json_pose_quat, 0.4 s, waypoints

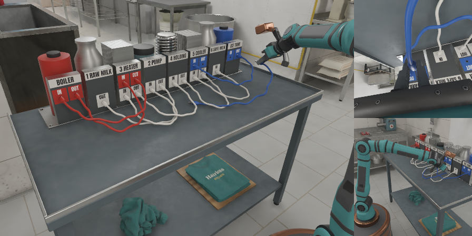R 845 -72 147, 66 24 -71, -34 94 0, 16. Camera -306 638 568, 84 -20 -51, -23 -97 2
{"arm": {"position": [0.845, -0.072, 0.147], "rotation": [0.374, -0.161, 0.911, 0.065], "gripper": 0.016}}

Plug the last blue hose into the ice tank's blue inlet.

{"arm": {"position": [0.957, -0.024, 0.127], "rotation": [0.376, -0.188, 0.904, 0.079], "gripper": 0.008}}
